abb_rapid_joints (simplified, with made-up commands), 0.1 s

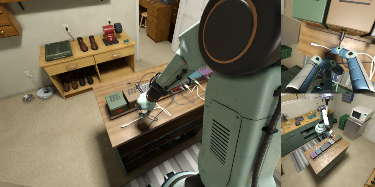R joints 9 10 133 -124 -26 -133, 395 21 956, 28 30 -91, -22 -90 -37, 26, tips 0 28 103, 15 9 147, -15 8 147. Torso joints 278. Base. Camera 43 176 1527, 60 -28 -75, -43 -90 0
MoveAbsJ [9.2,10.5,132.6,-124.3,-25.9,-133.3], v10, fine, tool0;
g_MoveTo 25.9;
Set_thumb [0.0,28.0,102.7];
Set_index [15.3,8.6,146.7];
Set_middle [-15.2,8.2,146.8];
Set_torso [278.4];
Set_base [0.0,0.0,0.0];

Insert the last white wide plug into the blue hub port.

MoveAbsJ [11.3,13.9,129.9,-122.3,-34.9,-140.0], v150, fine, tool0;
g_MoveTo 25.6;
Set_thumb [0.0,28.0,102.2];
Set_index [14.9,8.4,146.3];
Set_middle [-15.5,7.9,146.5];
